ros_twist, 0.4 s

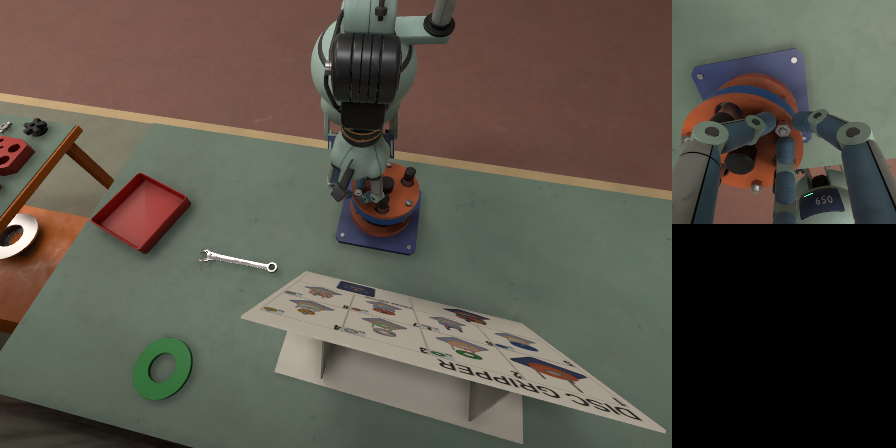R 482 -49 124, 0 0 -100, -79 -62 0, 17, tips 0 -17 146, 15 8 147, -13 9 146. Base. Camera 817 -82 614, -48 -1 -88, 1 100 -2

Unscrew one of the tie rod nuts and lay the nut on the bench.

twist: {linear: {x: 0.001, y: 0.000, z: -0.004}, angular: {x: 0.01, y: 0.00, z: -1.25}}
gripper: {position: 0.017}
thumb: {thumb_x: 0.000, thumb_y: 0.007, thumb_z: 0.000}
index: {index_x: -0.006, index_y: -0.002, index_z: 0.000}
middle: {middle_x: 0.006, middle_y: -0.003, middle_z: 0.000}
cmd_vel: {linear: {x: 0.000, y: 0.000}, angular: {z: 0.000}}
